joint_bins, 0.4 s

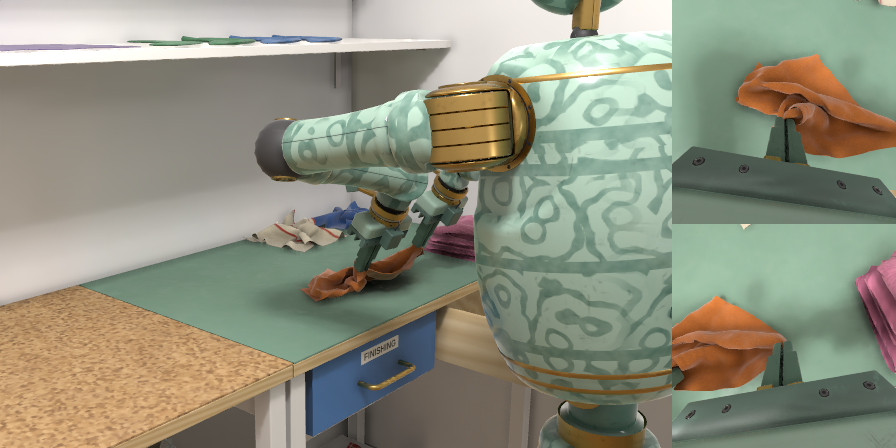R joints 87 40 -101 110 67 -79 98, 537 -149 877, 50 6 -86, 12 -99 0, 2. L joints 89 16 -105 102 74 -92 126, 511 28 866, 49 2 -87, 4 -100 0, 2. Torso joints 307. Base. Camera -603 995 1312, 75 -61 -24, -63 -78 0

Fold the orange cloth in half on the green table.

142 125 133 143 151 106 141 0 148 139 134 151 158 105 150 0 128 128 128 128
